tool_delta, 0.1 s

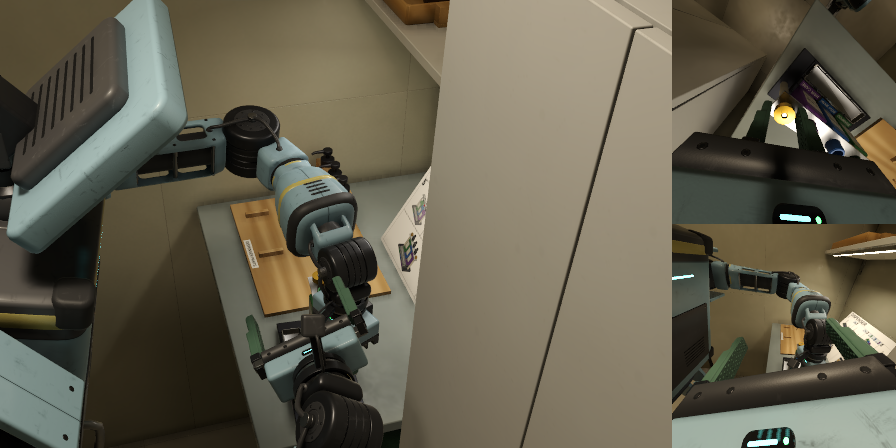R -36 671 708, -25 7 96, 90 -34 26, 110. L 32 940 867, 0 100 0, -62 0 78, 34. Base. Camera 1081, 1 60 80, 100 -2 0

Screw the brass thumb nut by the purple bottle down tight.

R500500500 L500500500500500443500 B500500500
